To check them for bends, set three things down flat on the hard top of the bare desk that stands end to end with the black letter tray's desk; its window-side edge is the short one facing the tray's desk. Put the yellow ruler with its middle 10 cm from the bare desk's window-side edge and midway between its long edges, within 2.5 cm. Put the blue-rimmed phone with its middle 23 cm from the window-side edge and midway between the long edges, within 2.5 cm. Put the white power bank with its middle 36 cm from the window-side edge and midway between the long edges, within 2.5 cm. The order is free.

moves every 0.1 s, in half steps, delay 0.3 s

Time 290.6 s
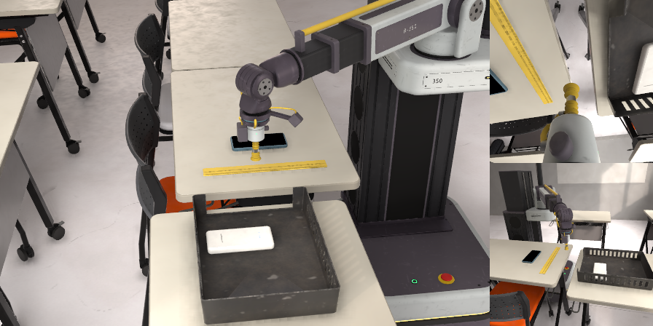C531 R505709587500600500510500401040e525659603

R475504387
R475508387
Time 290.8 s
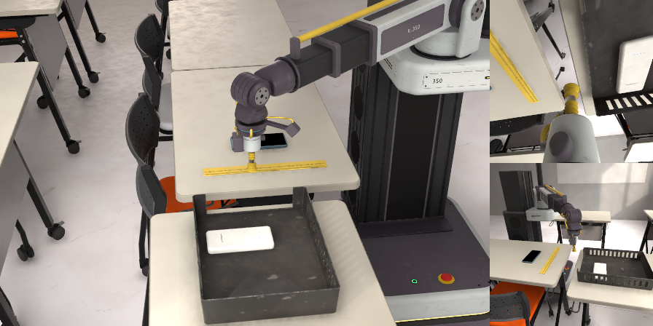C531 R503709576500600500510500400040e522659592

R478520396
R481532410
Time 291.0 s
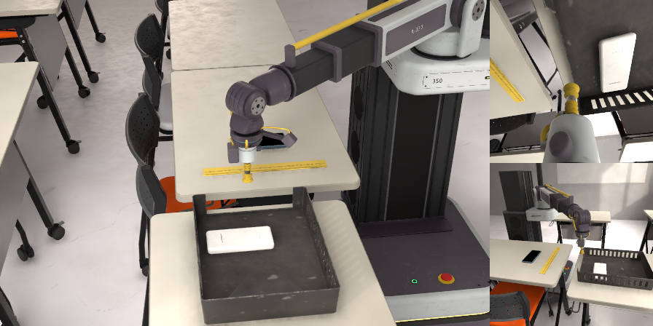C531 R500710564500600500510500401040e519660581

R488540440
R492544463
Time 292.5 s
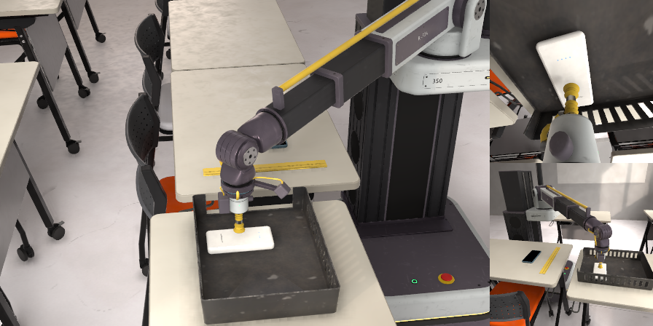C531 R497726544500600500510500401040e514674562

R500510500
hold
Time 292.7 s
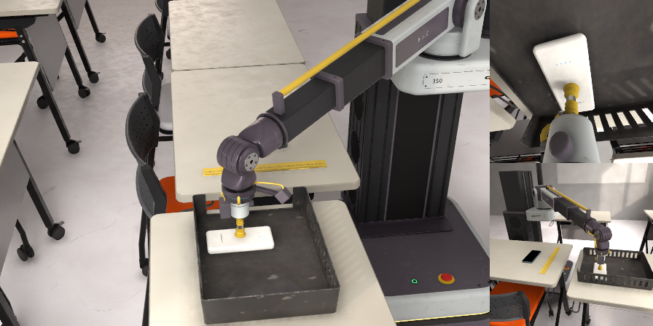C531 R497728544500600500510500401040e514676562

hold
R500490500
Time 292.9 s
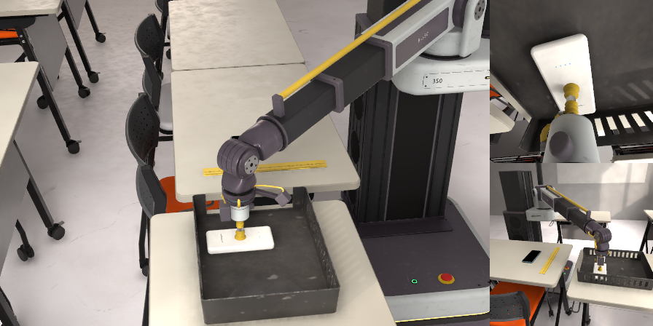C531 R497729544500600500510500401000e514677562

R500474500
R500444500
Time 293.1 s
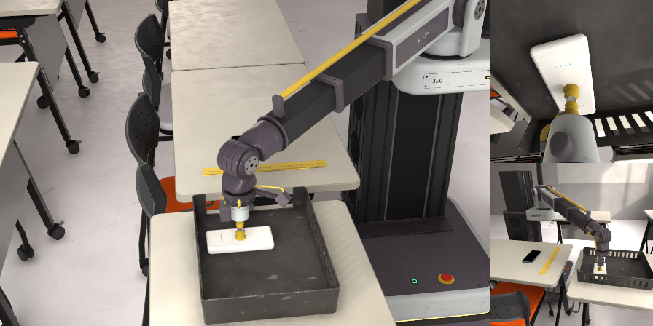C531 R497729544500600500510500401000e514677562

R501422503
R501412509
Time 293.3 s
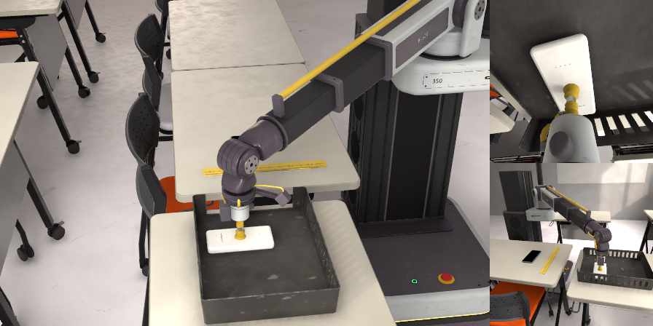C531 R497727544500600500510500401000e514675562

R501418520
R503432546
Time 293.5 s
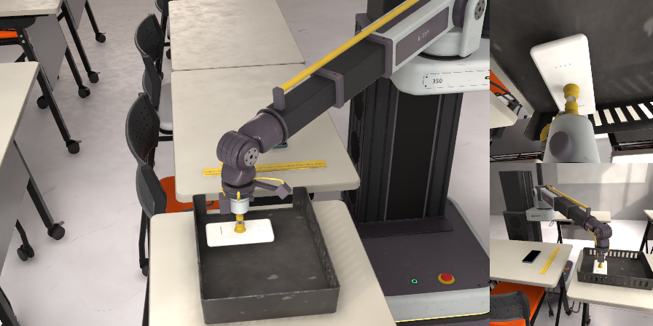C531 R497720544500600500510500401000e514669562

R506448572
R507470598
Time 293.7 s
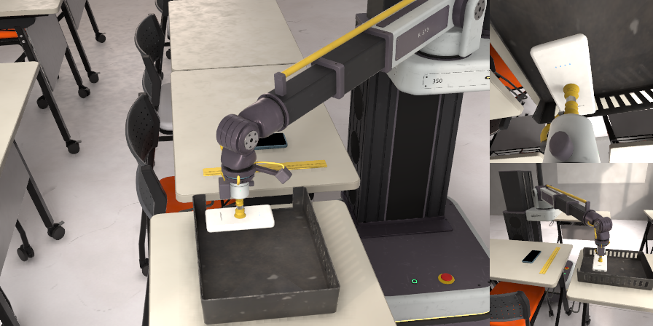C531 R497712546500600500510500401000e515662564

R507486611
R508496620
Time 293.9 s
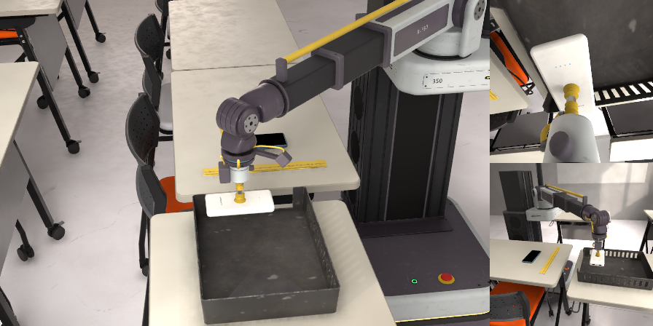C531 R498706553500600500510500401000e516657570

R508498620
R508498620
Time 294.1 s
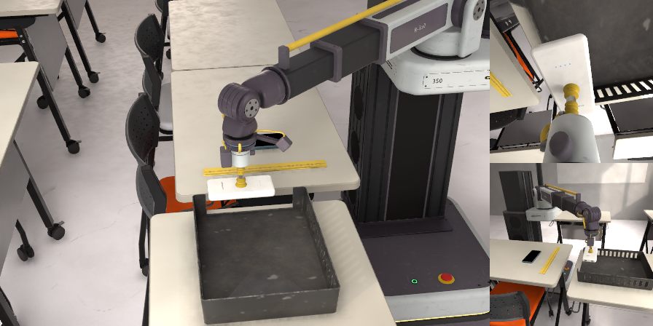C531 R498705564500600500510500401000e517655581

R508498620
R508498620
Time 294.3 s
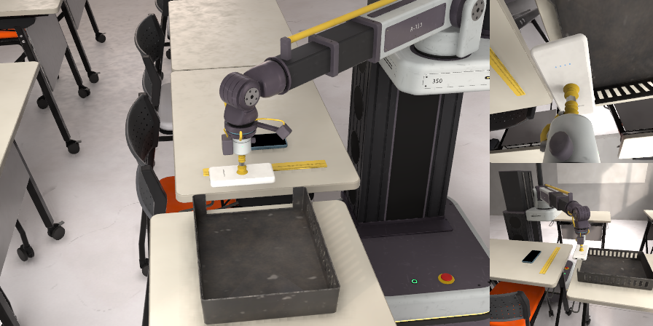C531 R499704576500600499510499401000e519655592

R508500618
R508500620
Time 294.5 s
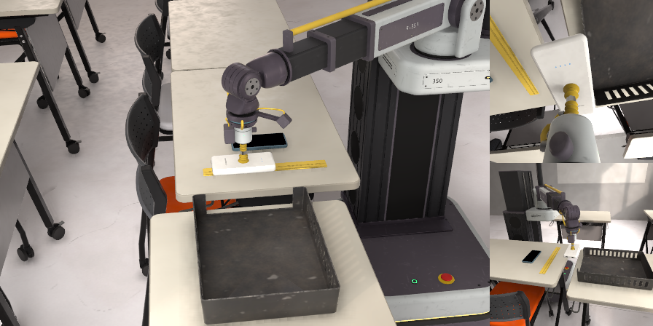C531 R500704588500600499510499401000e520655603

R508500620
R508500620
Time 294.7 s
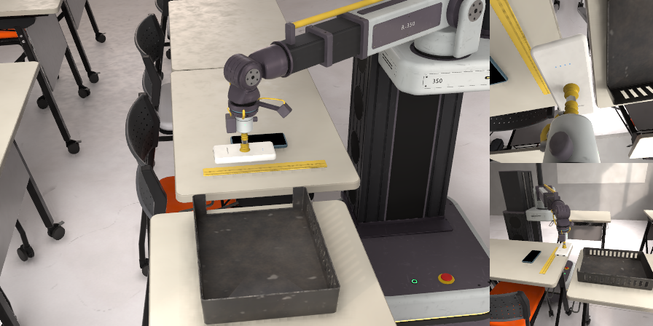C531 R501704597500600499510499401000e521655609

R508502620
R508504620
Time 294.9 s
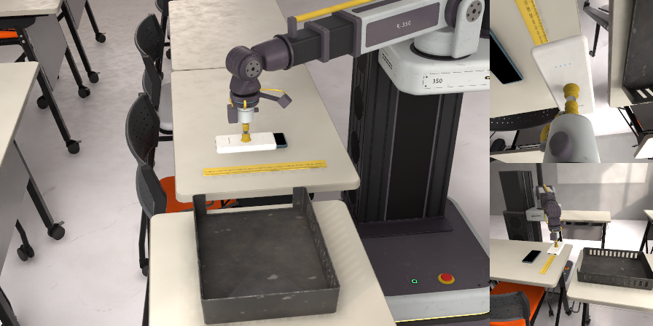C531 R502705612500600499510499401000e523655625

R508506618
R508508620
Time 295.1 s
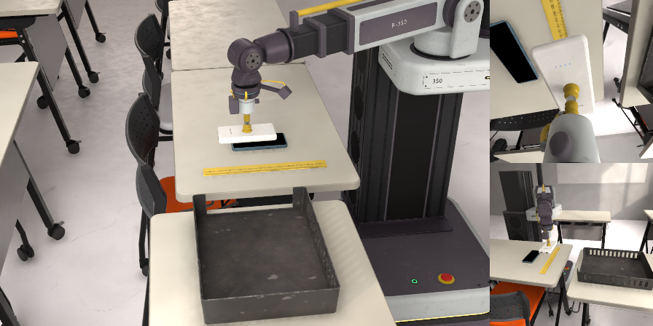C531 R502705624500600499510499401000e525655635

R508512620
R508516618
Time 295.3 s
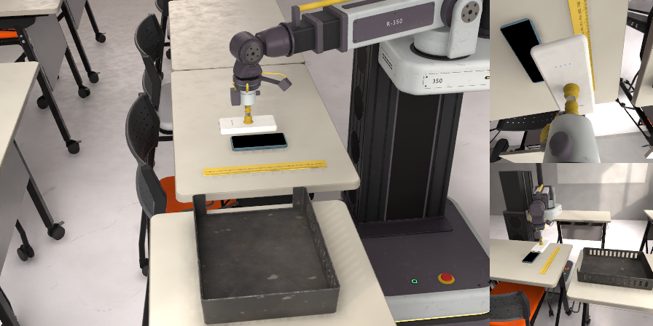C531 R503706636500600499510499401000e527656646

R509522616
R508528613
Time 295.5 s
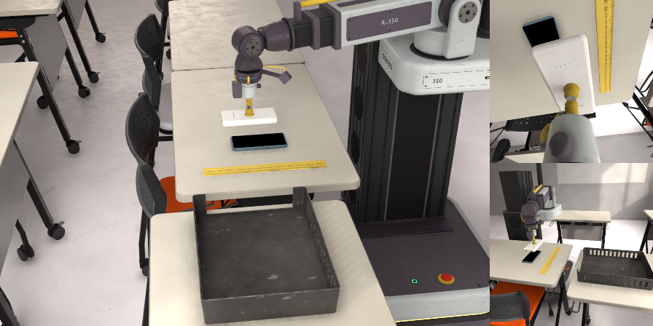C531 R504707649500600499510499401000e528657656

R505534608
R505540598
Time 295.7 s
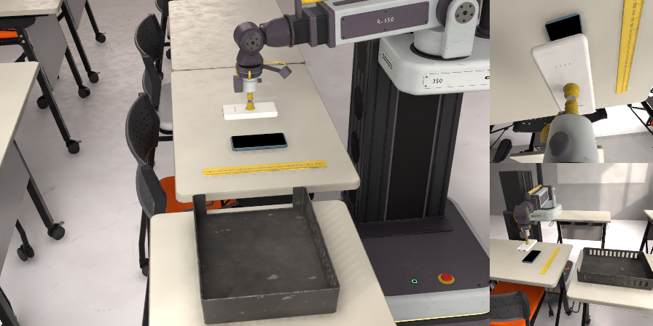C531 R505709660500600499510499401000e529659666

R504546582
R505552562
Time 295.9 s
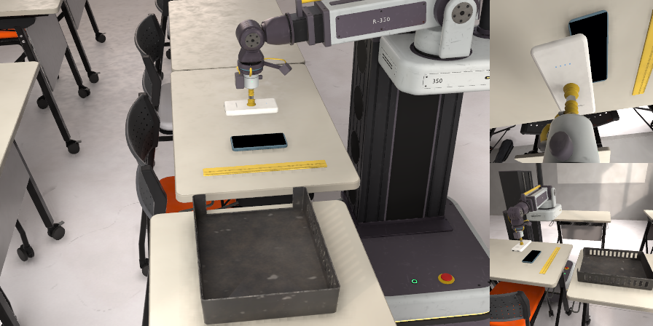C531 R506713672500600499510499401000e530662675

R503554544
R503548522
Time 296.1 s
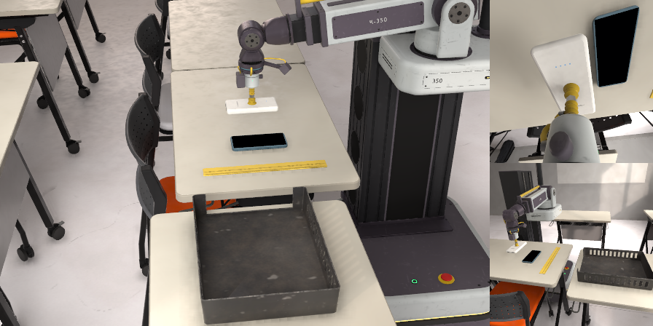C531 R506717680500600499510499401000e531665682

R500542511
R499530502
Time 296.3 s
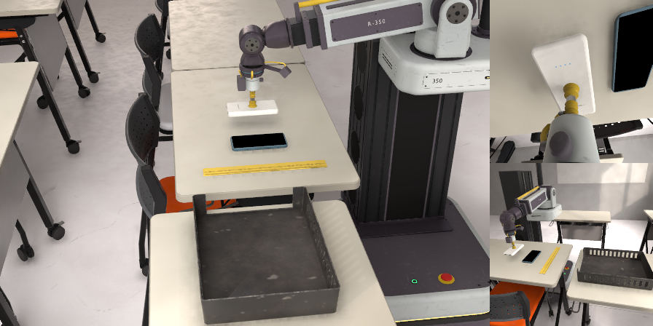C531 R507722684500600500510500401000e531668684

R500520500500500500530
R500510500
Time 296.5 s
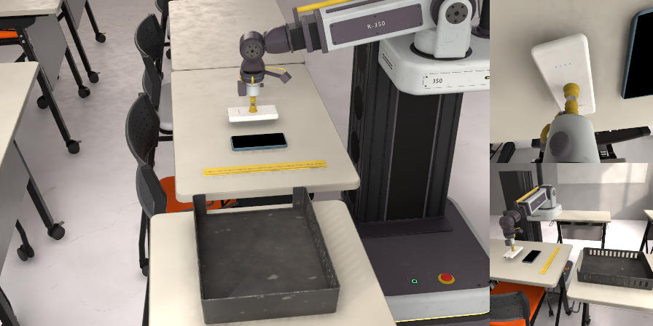C531 R507728686500600500510500401000e531674686

hold
hold
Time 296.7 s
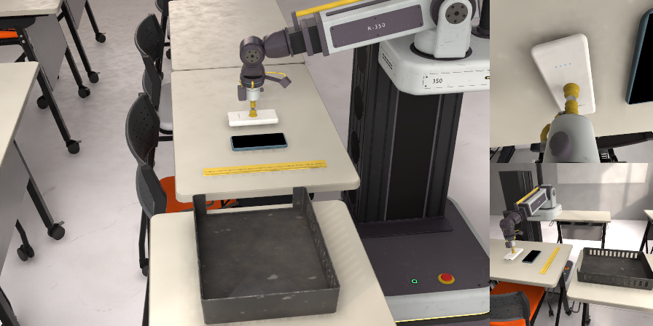C531 R507730686500600500510500401000e531675686

hold
hold
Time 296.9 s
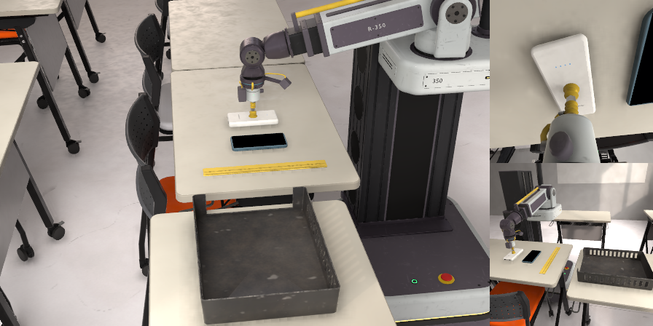C531 R507730686500600500510500401040e531676686

R500490500
R500478500
R500460500
R500442500
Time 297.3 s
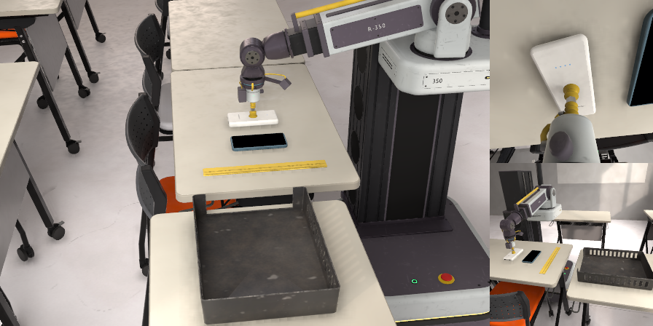C531 R507730686500600500510500401040e531675686

R500424500
R500412500
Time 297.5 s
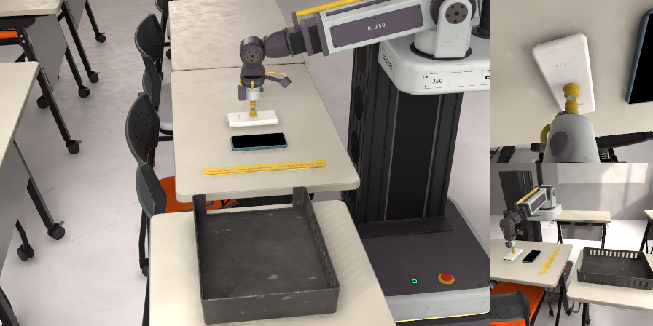C531 R507727686500600500510500401040e531672687

R500418500
R500432500
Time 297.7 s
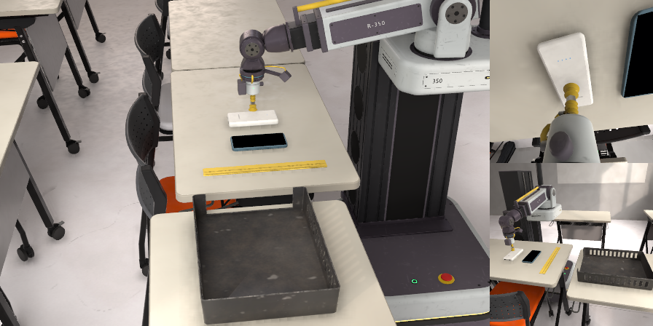C531 R507721686500600500510500401040e531667687

R500452500
R500468500
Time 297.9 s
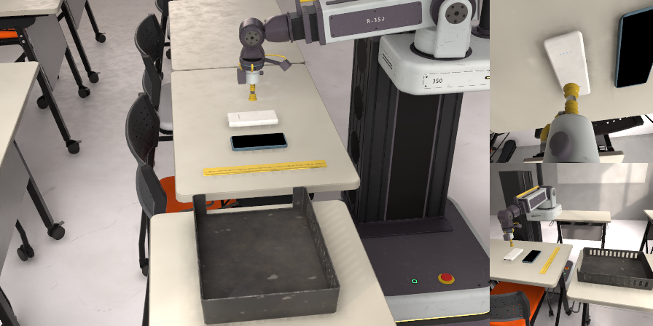C531 R507712686500600500510500401040e532659687

hold
hold
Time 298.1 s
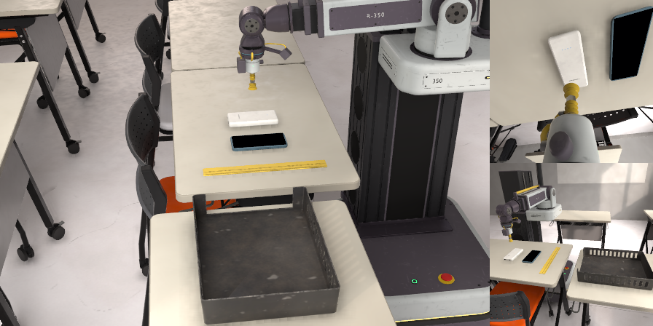C531 R507706686500600500510500401040e532655687

R500500500
hold
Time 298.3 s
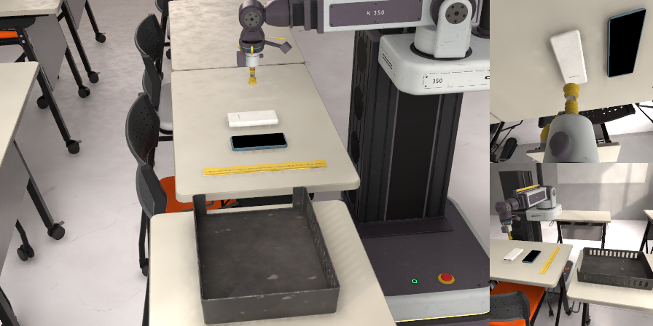C531 R507703686500600500510500401040e532654687

hold
hold
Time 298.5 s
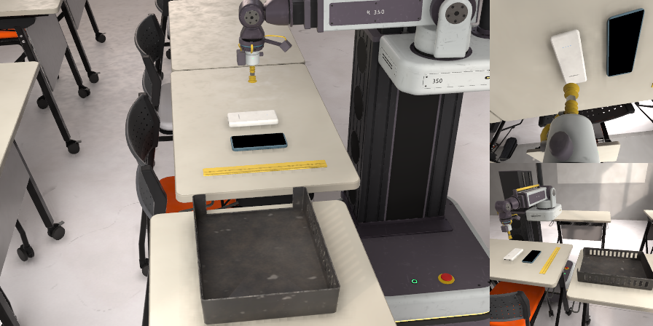C531 R507703686500600500510500401040e532654687

hold
hold
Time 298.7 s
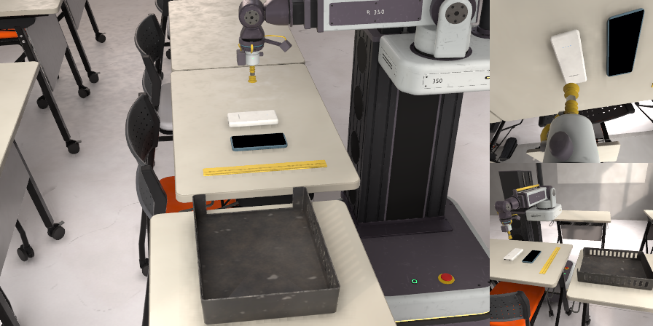C531 R507703686500600500510500401040e532654687

hold
hold
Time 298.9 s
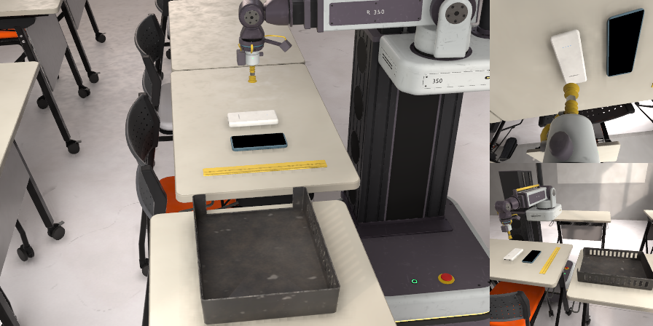C531 R507703686500600500510500401040e532654687

hold
hold
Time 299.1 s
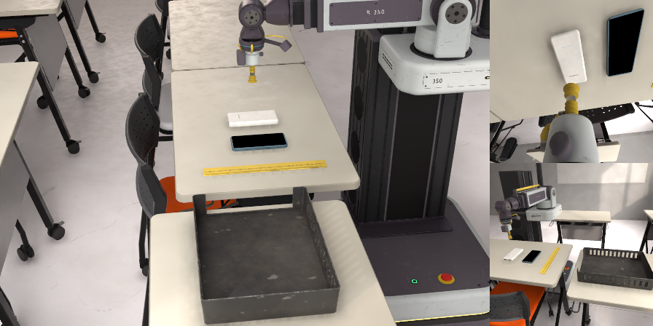C531 R507703686500600500510500401040e532654687

done
